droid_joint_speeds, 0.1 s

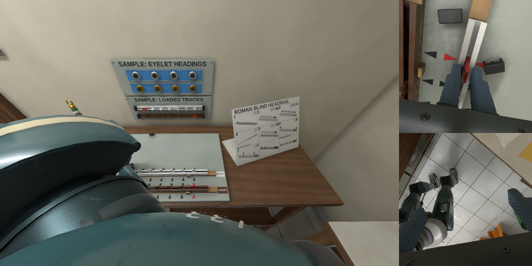R joints 168 73 -124 120 -50 115 -131, 267 -329 491, 0 0 -100, 0 -100 0, 110. L joints 81 121 -124 115 74 -50 -51, 135 529 66, 1 0 -100, 76 65 1, 14. Torso joints 482. Base. Head 40 43. Camera 93 53 616, 56 47 -68, 64 -77 0

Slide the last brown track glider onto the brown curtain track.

[0.00, 0.00, 0.00, 0.00, 0.00, 0.00, 0.00, 0.00, -0.06, 0.09, 0.19, 0.07, 0.08, -0.12, -0.07, 0.87, 0.001, 0.000, 0.000, 0.00, 0.00, 0.00]
